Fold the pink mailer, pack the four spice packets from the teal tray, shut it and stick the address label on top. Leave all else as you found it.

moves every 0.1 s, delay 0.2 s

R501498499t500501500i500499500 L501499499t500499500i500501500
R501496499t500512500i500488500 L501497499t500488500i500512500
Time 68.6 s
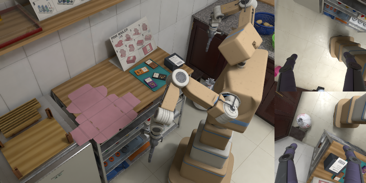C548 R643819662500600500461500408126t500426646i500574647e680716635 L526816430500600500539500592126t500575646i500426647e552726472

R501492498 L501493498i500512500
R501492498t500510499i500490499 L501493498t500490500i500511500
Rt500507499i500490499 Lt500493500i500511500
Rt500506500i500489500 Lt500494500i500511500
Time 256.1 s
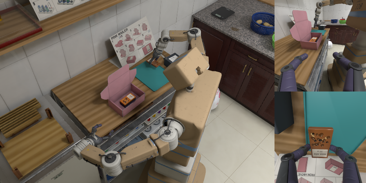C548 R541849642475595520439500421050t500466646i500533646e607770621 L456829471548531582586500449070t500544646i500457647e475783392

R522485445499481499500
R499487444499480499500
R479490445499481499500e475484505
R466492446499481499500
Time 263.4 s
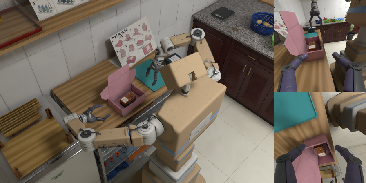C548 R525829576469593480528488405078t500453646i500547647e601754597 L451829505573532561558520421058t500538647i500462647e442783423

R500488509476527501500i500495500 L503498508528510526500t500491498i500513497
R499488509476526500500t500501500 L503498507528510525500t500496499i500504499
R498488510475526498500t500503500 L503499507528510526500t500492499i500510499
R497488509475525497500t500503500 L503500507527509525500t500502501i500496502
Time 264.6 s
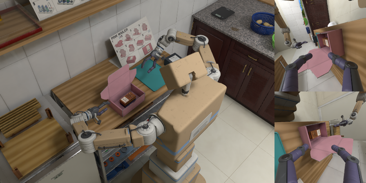C548 R515813590442552437438422493065t500459646i500541646e606771600 L454833517566530569450586509043t500530646i500470647e443784421

R486489512469514489500e471505494 L506508507526511527500e499500512
R487489512470514489500e472506493 L507508508526511526500
R487488512470514489500 L508510510527511527500
R487490511470515489500 L510512512526511527500
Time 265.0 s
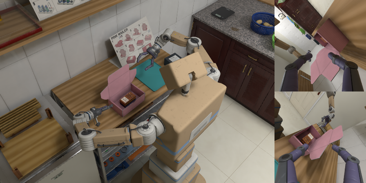C548 R509809595436532431429441539066t500459646i500541646e595773598 L456837520565530570427551547043t500530646i500470647e442784425

R487490510470514489500 L515514518525511527500
R488489510471514489500 L520515524524510525500
R493492506481509493500 L518512521516506516500
L515509514
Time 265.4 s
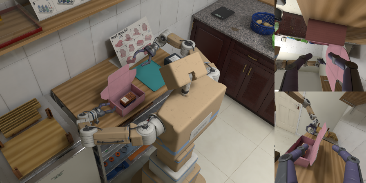C548 R503805600427517434432472568066t500459646i500541646e586777595 L461842527565529570426508567043t500530646i500470647e443788433

L512506510
L511505508
L507503505
hold
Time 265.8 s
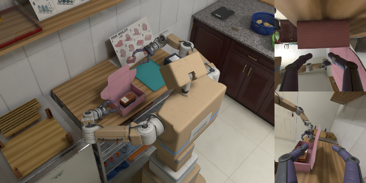C548 R503804601426514435433478571066t500459646i500541646e585778595 L467846533565529570427500568043t500530646i500470647e444791437

hold
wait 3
R502498496 L500498499
R502498495
L500498499
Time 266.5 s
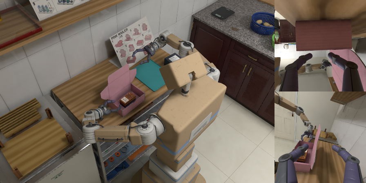C548 R503804601426514435433478571066t500459646i500541646e585778595 L467846533565529570427500568043t500530646i500470647e444791438

hold
hold
R495498491t500502500i500498500 L501502498
R488498484t500505500i500495500 L501506498500499501500
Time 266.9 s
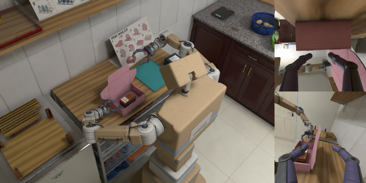C548 R503804600425514435433478571066t500459646i500541646e585778595 L466846533565529570427500568043t500530646i500470647e444791438

R484499481 L501508498
R485499480t500505500i500495500 L501507498
R486499481501499501500t500505500i500495500 L501506499
R485498481t500505500i500495500e493506496 L501508499
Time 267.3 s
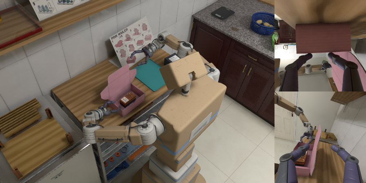C548 R497804595425514435433478571057t500463646i500537646e581779593 L466849533564529571426499567043t500530646i500470647e445792438

R485499482t500505500i500495500e497509498 Lt500501500
R485499482t500505500i500495500e499511498 L501507498
R484499482t500505500i500495500e498511498
R485498484t500505500i500495500e498509498
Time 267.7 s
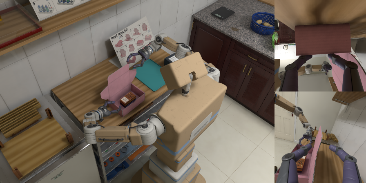C548 R491804588426514434433477570046t500469646i500532646e579783592 L466849533564528571426498567043t500530646i500470646e445793438

R492498489t500505500i500495500
R498498495t500505500i500495500 Lt500502501
Rt500505500i500495500
Rt500505500i500495500
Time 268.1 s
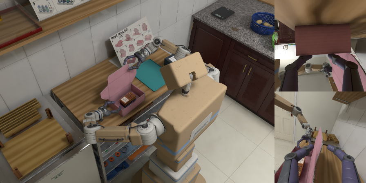C548 R486804583426514434433477570034t500476646i500526646e579786591 L466849533564528571426499567043t500530646i500470646e445793438

Rt500505500i500495500 Li500501500
Rt500505500i500495500 Lt500502500
Rt500505500i500495500
R501499499t500505500i500495500 Li500501501
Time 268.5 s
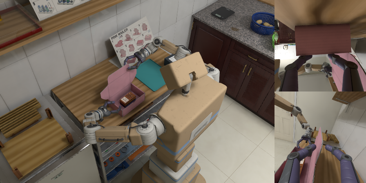C548 R486804583426514434433477570020t500483646i500519646e579785591 L466849533564528571426498567043t500530646i500470646e445793438

Rt500505500i500495500 Lt500502501
Rt500505500i500495500
Rt500505500i500495500 Lt500502501
Rt500505500i500495500
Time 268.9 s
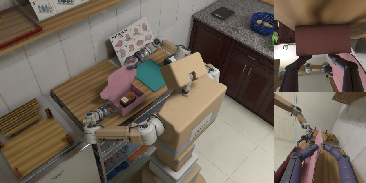C548 R485804583426514434433477570008t500489646i500514647e579785591 L466849533564528571426498567043t500531646i500470647e445793438

Rt500505500i500495500
Rt500501500i500495500
Rt500505497i500492496 Lt500502500
Rt500511494i500483491 Li500499500
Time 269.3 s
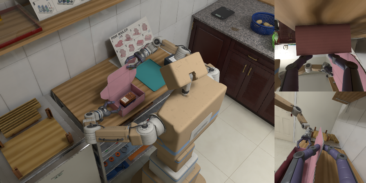C548 R485804583426514434433477570000t500493647i500509647e579785591 L466849533564528571426498567043t500531646i500471647e445793438

R503499496503499503500t500517491i500477487
R506499494509498508500i500479488 Li500499499
R508500492513498511500i500478489
R509501492514498513500i500478488
R509502491514497513500
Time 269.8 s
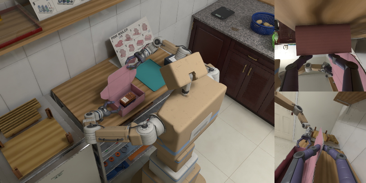C548 R486804582426514434434466567000t500494646i500508646e583789592 L466849533564528571426498567044t500531646i500471646e445793438

R508504492514497513500 Lt500501500
R508506493514497512500 Li500498501
R507508493515497512500
R507510494515497512500
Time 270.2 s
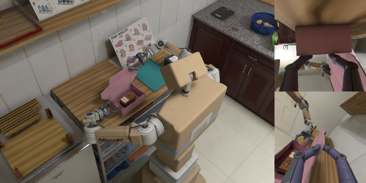C548 R489805579426513434440442555000t500495645i500509646e589794593 L466849533564528571426498567044t500531646i500471646e445793438

R506512494515498512500
R505515495514498511500t500513493 Lt500500501
R504516496514497511500
R503517497515497512500t500509495i500472487 Li500497501
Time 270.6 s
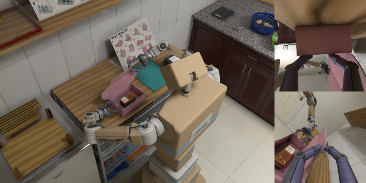C548 R492807576426513434453420537000t500498644i500513647e593798594 L466849533564528571426498567044t500531646i500471646e445793439

R503516498515498512500
R503515498515498511500
R502514498514497511500
R501514499515497512500
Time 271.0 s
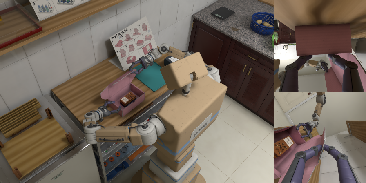C548 R493813575426513434468407517000t500497644i500512647e596800594 L466849533564528571426498567044t500530646i500470647e445793439

R500513500515497512500
R500513501514498512500
R499512501514498512500
R499512502514498512500 Lt500501500
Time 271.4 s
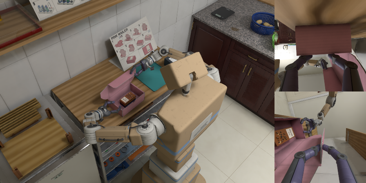C548 R493817575426513434483401499000t500497644i500511647e596800594 L466849533564528571426498567044t500530646i500470647e445793439

R498511503515498512500
R496513505513498510500i500474486
R493515507510498507500
R494513507506499504500
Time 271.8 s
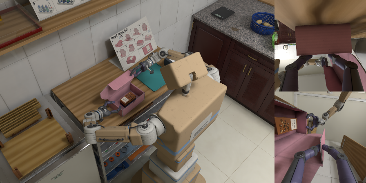C548 R492822577426513434504403477000t500497645i500511647e594800593 L466849533564528571426499567044t500531646i500470647e445793438

R497508504
R500504501501501499500 Li500498500
hold
hold
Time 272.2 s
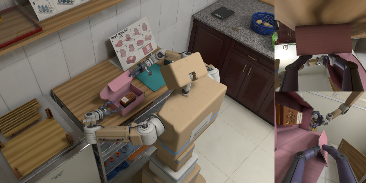C548 R490825578426513433509404472000t500496645i500511647e590798593 L466849533564528571426499567044t500531646i500470647e445793439

hold
R507494494t500505498i500486494
R512485489t500501500i500499500
R514478490t500498500i500502500
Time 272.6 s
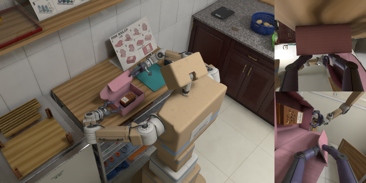C548 R491824578426513434508405471000t500496645i500511647e592799593 L466849533564528571426499567044t500530646i500470647e445793439

R514476496t500496500i500504500 L502505497
R515480504t500486500i500510499 L502501497
R517485512t500476501i500522499 L501495497
R519490517502499502500i500519499 L499488495
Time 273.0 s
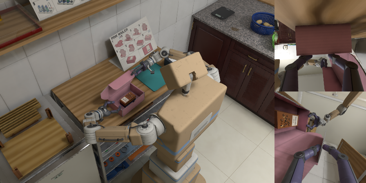C548 R496816576426514434507404471010t500490645i500517647e601799595 L466849533564529571426499567044t500531646i500470647e445793438

R520496519506498504500i500508500 L495482492
R520502519515496508500 L488481485t500499500i500501500
R519507520524494513500 L481482479
R517510519529493516500t500499500i500498500 L477484475
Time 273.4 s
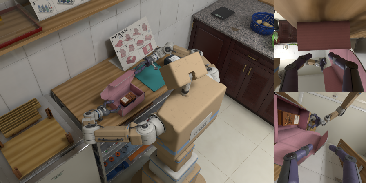C548 R504814585427517434513408462045t500470646i500532647e605793598 L463844530564529571426500567046t500531646i500469647e443788434

R515510519530493517500 L474485476500500500500
R511510519530494517500 L471482485499498500500
R507510518530494516500 L471479496498496501500
R502510516530493516500 L471478507497495502500
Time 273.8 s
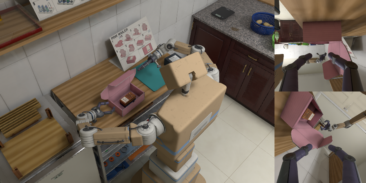C548 R509818592428525436535433435044t500469646i500530647e607786599 L454838522563530571425500566044t500531646i500469647e442784427

R499510515529493516500 L473478514497494503500
R496510515529494516500 L474478517497493503500
R496509514528494516500 L476478516497493503500
R498505508518496510500 L486486509
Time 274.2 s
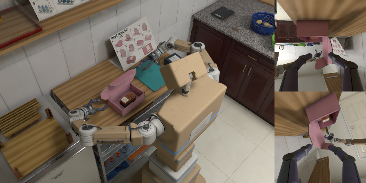C548 R509823600427534441554476419044t500469646i500530647e605782600 L441830525557534575420500560044t500530646i500469647e442779430

L495494503
hold
hold
hold
